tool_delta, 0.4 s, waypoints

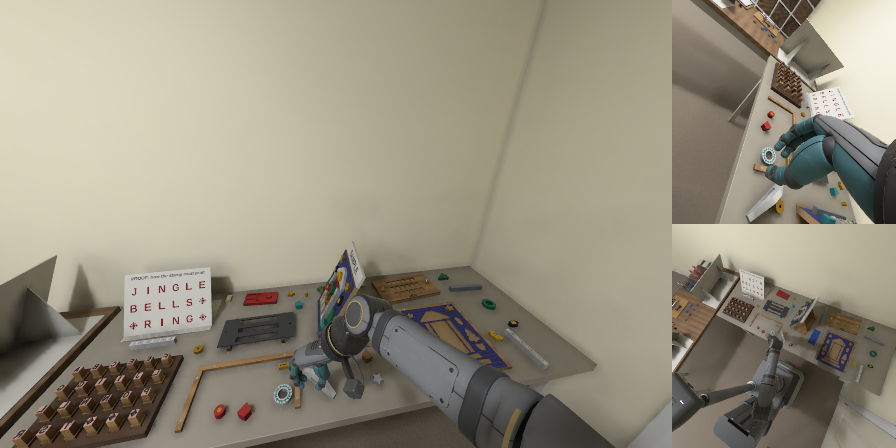R -51 468 289, 0 100 0, -97 0 25, 21, tips 13 23 104, 20 56 105, 5 56 105. Base. Camera 635, 0 39 92, 100 0 0

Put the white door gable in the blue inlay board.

R476511505500500567501t500499500i500500500m500500500 B500500500
